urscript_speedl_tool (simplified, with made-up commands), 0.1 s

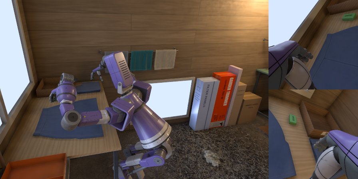R -339 615 1616, 0 100 0, -92 0 40, 96, tips 15 -12 123, 21 106 124, 4 106 125, -13 107 122. L -513 616 1157, 0 100 0, 92 0 -40, 96, tips 15 12 123, 21 -106 124, 4 -106 125, -13 -107 122. Base. Camera 837, 1 40 92, 100 -2 0

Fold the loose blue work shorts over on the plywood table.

right: speedl(in_tool([0.000, 0.000, 0.000, 0.00, 0.00, 0.00]), a=5)
right: rq_move(0)
right: set_thumb([0.000, 0.000, 0.000])
right: set_index([0.000, 0.000, 0.000])
right: set_middle([0.000, 0.000, 0.000])
right: set_ring([0.000, 0.000, 0.000])
left: speedl(in_tool([-0.068, -0.053, 0.015, 0.04, -0.03, 0.31]), a=5)
left: rq_move(16)
left: set_thumb([0.000, -0.055, 0.005])
left: set_index([0.000, 0.055, 0.005])
left: set_middle([0.000, 0.056, 0.000])
left: set_ring([0.000, 0.056, 0.000])
set_base([0.000, 0.000, 0.00])
